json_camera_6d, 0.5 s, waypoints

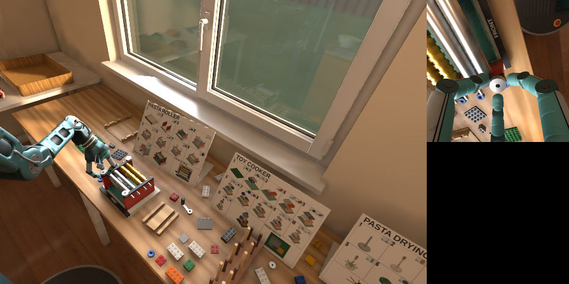R -476 126 998, -9 76 65, -99 -10 -3, 32, tips 0 -24 153, 21 12 153, -21 12 152. Base. Camera 918, 10 -76 -64
{"arm": {"position": [-0.476, 0.126, 0.998], "rotation": [-0.040, 0.648, -0.761, -0.995, -0.098, -0.030], "gripper": 0.032, "thumb": [0.000, -0.024, 0.153], "index": [0.021, 0.012, 0.153], "middle": [-0.021, 0.012, 0.152]}, "base": [0.000, 0.000, 0.000]}

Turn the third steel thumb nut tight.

{"arm": {"position": [-0.476, 0.126, 0.997], "rotation": [0.851, 0.399, -0.341, -0.516, 0.520, -0.681], "gripper": 0.032, "thumb": [0.000, -0.024, 0.153], "index": [0.021, 0.012, 0.153], "middle": [-0.021, 0.013, 0.152]}, "base": [0.000, 0.000, 0.000]}
